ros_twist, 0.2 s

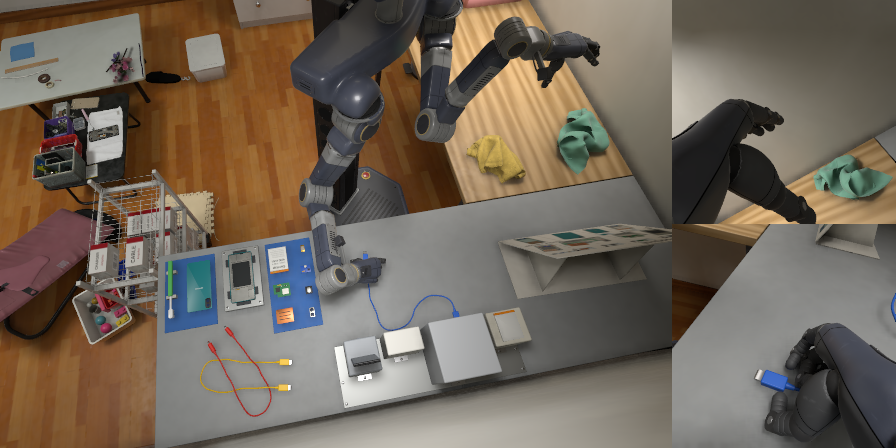R 256 -397 2, -28 36 -89, 79 61 0, 16, tips 17 25 107, 17 69 108, 6 43 74, -10 40 66, -21 39 59. L 472 198 427, 36 35 -87, -61 -61 -50, 96, tips 15 12 123, 21 -106 124, 4 -106 125, -13 -107 122, -28 -104 102. Base. Camera 412 -768 1157, -24 33 -91, 82 57 -1

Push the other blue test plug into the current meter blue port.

right_twist: {linear: {x: 0.000, y: 0.001, z: -0.031}, angular: {x: 0.00, y: 0.00, z: 0.00}}
right_gripper: {position: 0.017}
right_thumb: {thumb_x: 0.000, thumb_y: 0.000, thumb_z: 0.000}
right_index: {index_x: 0.000, index_y: 0.000, index_z: 0.000}
right_middle: {middle_x: 0.000, middle_y: 0.000, middle_z: 0.000}
right_ring: {ring_x: 0.000, ring_y: 0.000, ring_z: 0.000}
right_little: {little_x: 0.000, little_y: 0.000, little_z: 0.000}
left_twist: {linear: {x: 0.000, y: 0.000, z: 0.000}, angular: {x: 0.00, y: 0.00, z: 0.00}}
left_gripper: {position: 0.096}
left_thumb: {thumb_x: 0.000, thumb_y: 0.000, thumb_z: 0.000}
left_index: {index_x: 0.000, index_y: 0.000, index_z: 0.000}
left_middle: {middle_x: 0.000, middle_y: 0.000, middle_z: 0.000}
left_ring: {ring_x: 0.000, ring_y: 0.000, ring_z: 0.000}
left_little: {little_x: 0.000, little_y: 0.000, little_z: 0.000}
cmd_vel: {linear: {x: 0.000, y: 0.000}, angular: {z: 0.00}}
